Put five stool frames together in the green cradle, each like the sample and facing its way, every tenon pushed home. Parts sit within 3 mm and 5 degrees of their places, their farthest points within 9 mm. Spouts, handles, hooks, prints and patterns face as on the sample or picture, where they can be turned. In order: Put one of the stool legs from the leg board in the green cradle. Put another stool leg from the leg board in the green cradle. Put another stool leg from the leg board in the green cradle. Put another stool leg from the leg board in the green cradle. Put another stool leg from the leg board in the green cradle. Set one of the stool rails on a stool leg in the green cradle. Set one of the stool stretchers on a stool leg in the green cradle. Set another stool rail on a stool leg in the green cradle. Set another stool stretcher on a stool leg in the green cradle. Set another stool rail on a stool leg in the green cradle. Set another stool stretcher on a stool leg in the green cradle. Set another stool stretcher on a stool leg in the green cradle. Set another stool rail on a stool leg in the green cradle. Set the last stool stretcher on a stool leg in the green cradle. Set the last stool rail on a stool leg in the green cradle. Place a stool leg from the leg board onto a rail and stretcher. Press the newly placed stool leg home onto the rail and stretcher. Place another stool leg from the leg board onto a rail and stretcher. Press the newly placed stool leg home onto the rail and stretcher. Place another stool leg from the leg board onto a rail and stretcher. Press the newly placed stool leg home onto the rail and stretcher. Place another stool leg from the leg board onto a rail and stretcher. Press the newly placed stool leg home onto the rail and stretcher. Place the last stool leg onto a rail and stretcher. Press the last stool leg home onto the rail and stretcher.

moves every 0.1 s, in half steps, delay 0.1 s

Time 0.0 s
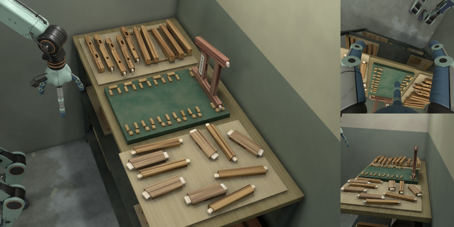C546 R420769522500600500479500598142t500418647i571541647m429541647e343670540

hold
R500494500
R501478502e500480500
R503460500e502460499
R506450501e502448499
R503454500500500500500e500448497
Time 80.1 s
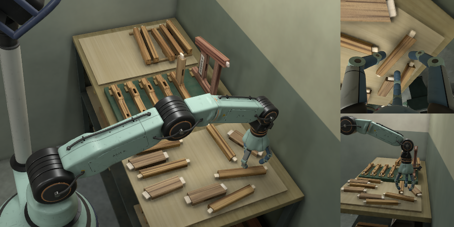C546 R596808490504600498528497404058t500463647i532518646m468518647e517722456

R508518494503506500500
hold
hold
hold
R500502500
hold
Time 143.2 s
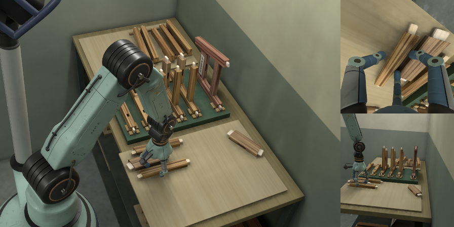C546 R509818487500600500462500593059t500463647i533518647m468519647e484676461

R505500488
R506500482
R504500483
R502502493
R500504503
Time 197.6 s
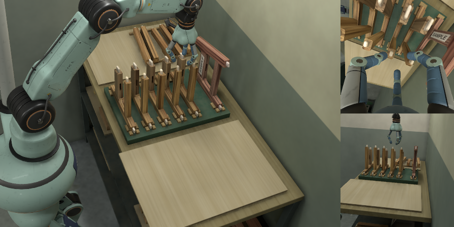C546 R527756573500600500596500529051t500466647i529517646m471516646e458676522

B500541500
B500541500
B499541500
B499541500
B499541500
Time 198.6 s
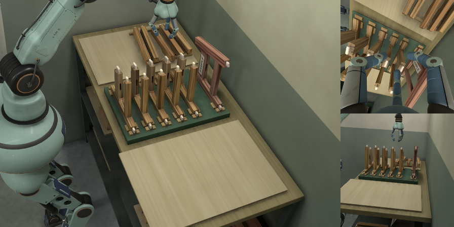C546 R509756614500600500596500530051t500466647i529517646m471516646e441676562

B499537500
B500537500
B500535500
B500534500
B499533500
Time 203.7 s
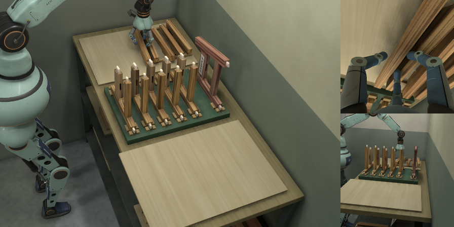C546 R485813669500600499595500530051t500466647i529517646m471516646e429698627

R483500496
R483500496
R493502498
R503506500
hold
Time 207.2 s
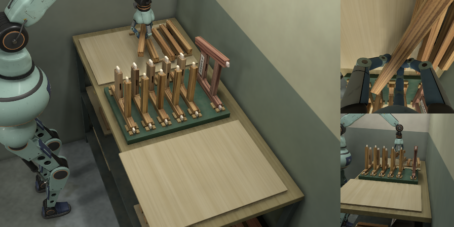C546 R489795658504600500599496488017t500476646i505512641m495512641e425685618

R539434421501588494500
R540436420499588493500
R543438420501588492500
R542442419502588490500
R540446417502588490500
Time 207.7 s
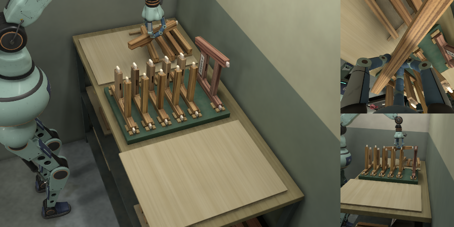C546 R500777636508600496558492419017t500476646i505512641m495512641e423677607

R542448416502588490500
R543452417504586489500
R546454415503588487500
R545458413503588487500
R544462412504586486500
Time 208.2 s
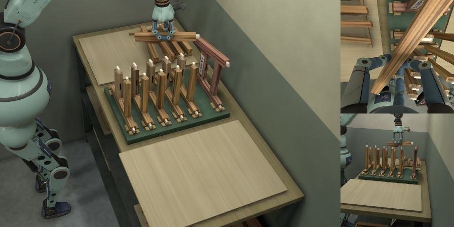C546 R512763613513599491480494402017t500476646i505512641m495512641e424675598

R545464411506586485500
R545470413506584485500
R544482415504574486500
R538494424503558487500
R528506449499536493500
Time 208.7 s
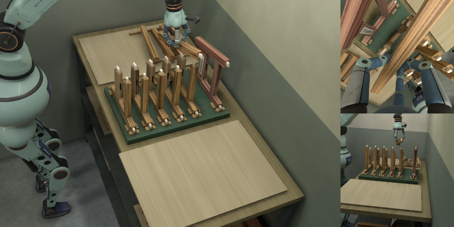C546 R525755589516598485417505445017t500476646i505512641m495512641e429679589

R515516472500516497500
R505514491500504500500
R500504497
R498500501499500498500
hold
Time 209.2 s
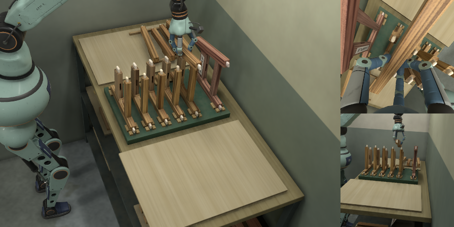C546 R529758582516597483409507460017t500476646i505512641m495512641e433683587

hold
R500498500
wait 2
R507504521500500503500
R515510540501502504500
R519520544499502506500
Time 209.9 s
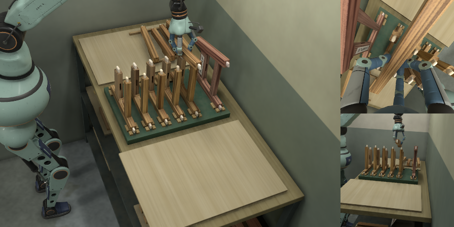C546 R529758583516597482409507460017t500476646i505512641m495512641e433683588

R516522538
R509520521
R504514505
R502512496503500500500
R502512496
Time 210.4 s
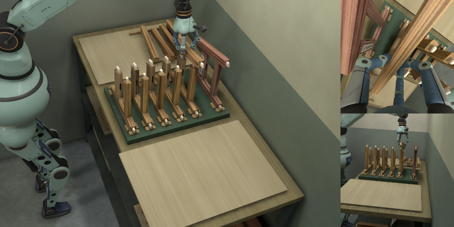C546 R532763591513597482408505461017t500476646i505512641m495512641e438690591

R502510499
R500508500
hold
hold
hold
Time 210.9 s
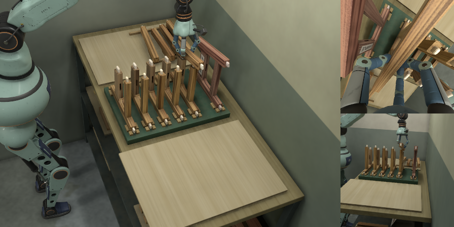C546 R533765590513598483408505461017t500476646i505512641m495512641e439691591

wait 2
Rt500518493i489490492m511489492
R499500498t500501500i499500500m501500500
R499500498498500501500t500498500i502501500m498501500
Rt500496499i503502500m497502500
R499500498497500503500t500490499i513505502m487505502
R497498497495500504500t500483499i520508504m480508504
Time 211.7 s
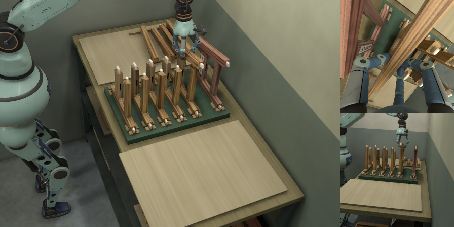C546 R532765590512598482408504461024t500472646i508514641m492514642e439691591

R497500497495500504500t500489500i521505504m479505504
R497504497494500502500t500496500i515503503m485503502
R496520493i509501502m491501502
R497538487498500501500i505500501m495500501
R500560482
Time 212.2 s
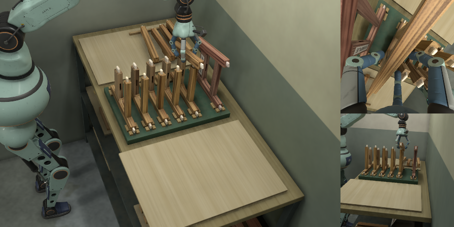C546 R531768588510597478408500460060t500460646i531520646m469520646e440692592

R506572482
R509568485
R511552491
R506538495
R503528497
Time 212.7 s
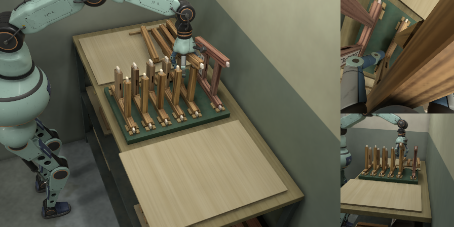C546 R533784585509597478408500460062t500460646i533519646m467519647e444698590

R500524497
R502526499
R499530498
R499538498
R500548497
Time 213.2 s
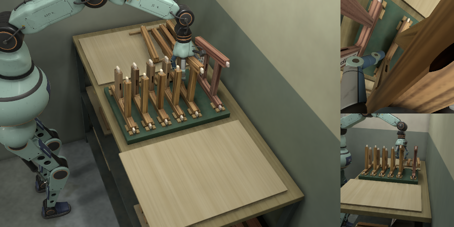C546 R533788585511597479408502460062t500460646i533519646m467519647e445700590

R499556496
R499558496
R501554494
R499542493
R499526493
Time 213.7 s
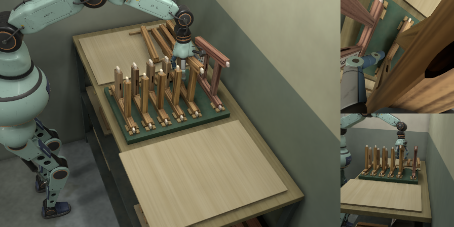C546 R534788585512597480408503460062t500460646i533519646m467519647e445700590

R501510494
R500492497
R494464502
R488434510
R490416519
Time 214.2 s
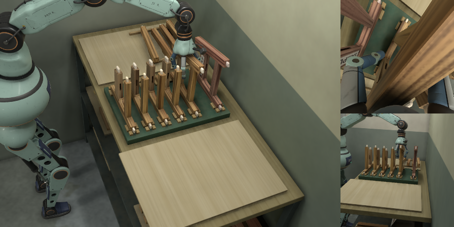C546 R533782585510597478408500460062t500460646i533519646m467519647e444698590

R496416524
R501430520
R499450514
R498476507
R498492501
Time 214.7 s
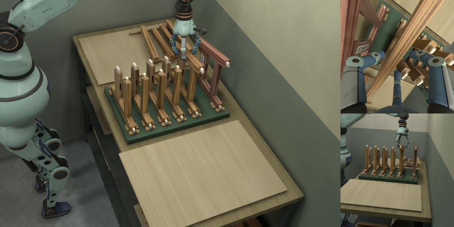C546 R532764590510597478408500460062t500460646i533519646m467519647e440692592

hold
hold
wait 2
R498482507500498500500
R493464516500492500500
R479464541500472503500
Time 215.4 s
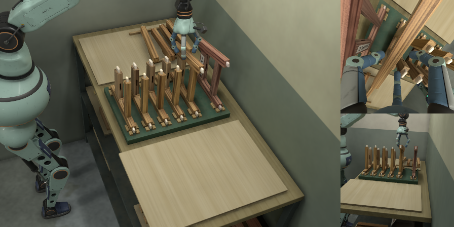C546 R531762590509597478408500460062t500460646i533519646m467519647e439692592

R467476564499450508500t500504500i496498500m504498500
R461494579499432514500
R461510584498420517500t500504500
R462524583500416518500i497498499m504498499
R464530582501416517500t500511497i486492495m515491495
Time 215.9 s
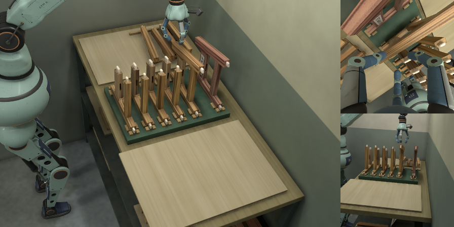C546 R523758607511598482439492421054t500464646i530517646m470517647e432684598

R465536581500416516500t500504500i495497499m505497499
R468538581500416516500t500511497i487493496m512493495
R468542581500416516500t500495502i508504503m492505503
R468546578500414513500
R470548577502414512500t500493502
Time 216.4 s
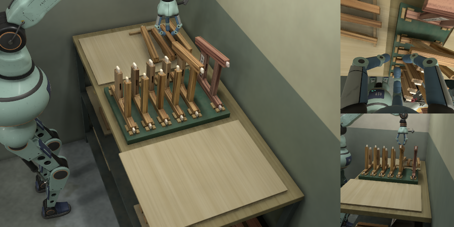C546 R514768629507599488514487402032t500473644i519511644m481511643e430684606

R470548577502416512500
R468552578503414510500i501501500
R470556577502414509500
R472558575504416507500
R473560574504416507500
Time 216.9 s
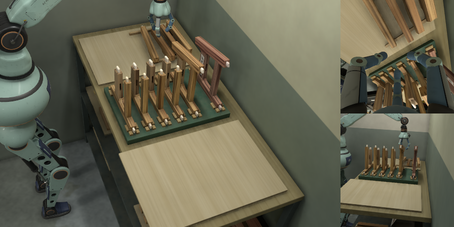C546 R505781650504600494582493443051t500466647i529517646m471517647e430689615

R475560573504414507500
R475564573504416505500
R477564563505430503500
R481558552504446502500
R488548533501466502500
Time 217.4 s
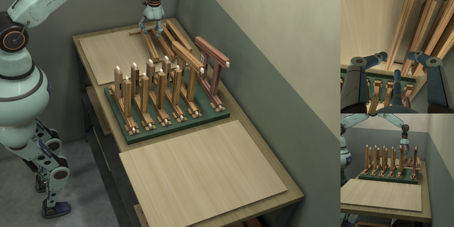C546 R498798670501600499599499514051t500466647i529517646m471517647e431699625

R496536517501484502500
R499520506
hold
hold
hold
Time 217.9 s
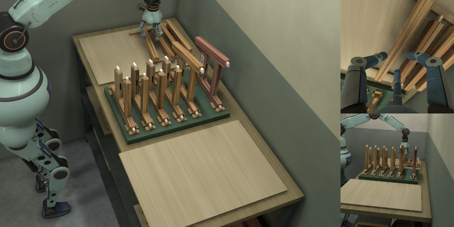C546 R496806675500600500595500530051t500466647i529517646m471517647e433704629

hold
R502522499
R502546499
R500554500500502500500
R500548500
R500528500
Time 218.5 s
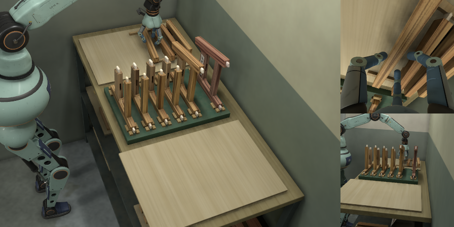C546 R496814674500600500596500529051t500466647i529517646m471517647e434708630

hold
R499500498
Rt500506500i495497500m506496500
R500500500t500512500i490494500m511493500
Rt500512500i490494500m511493499
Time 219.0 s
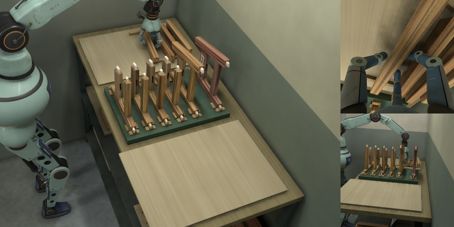C546 R496818674500600500596500529049t500468647i528516646m472516647e435710630

Rt500503500i490494500m506497499
Rt500500499i499499499m502498499
Rt500514494i487491492m515489492
Rt500527487i475484483m527482482
Rt500535480i468479474m534478472
